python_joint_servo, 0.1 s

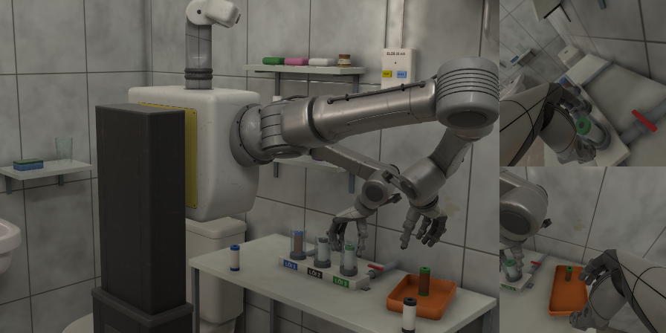R joints 78 104 -104 130 -135 22 -93, 454 -344 997, 7 38 -92, 99 -11 3, 58, tips 13 14 134, 25 88 135, 6 88 135, -11 88 132. L joints 85 1 -92 55 -104 104 -25, 555 -81 887, 0 0 -100, -11 -99 0, 56, tips 13 -14 134, 25 -87 135, 6 -87 136, -11 -88 132. Torso joints 787. Base. Camera -858 -1099 1458, 69 70 -19, 71 -70 1
right.servo_j([1.361, 1.816, -1.810, 2.269, -2.353, 0.386, -1.624])
right.gripper.move(0.058)
right.move_thumb(0.013, 0.014, 0.134)
right.move_index(0.025, 0.088, 0.135)
right.move_middle(0.006, 0.088, 0.135)
right.move_ring(-0.011, 0.088, 0.132)
left.servo_j([1.478, 0.020, -1.605, 0.962, -1.817, 1.812, -0.437])
left.gripper.move(0.056)
left.move_thumb(0.013, -0.014, 0.134)
left.move_index(0.025, -0.087, 0.135)
left.move_middle(0.006, -0.087, 0.136)
left.move_ring(-0.011, -0.088, 0.132)
torso.move(0.787)
base.move(0.000, 0.000, 0.000)

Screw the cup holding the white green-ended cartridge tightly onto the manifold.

left.gripper.move(0.053)
left.move_thumb(0.014, -0.017, 0.134)
left.move_index(0.025, -0.084, 0.135)
left.move_middle(0.006, -0.083, 0.136)
left.move_ring(-0.011, -0.084, 0.132)
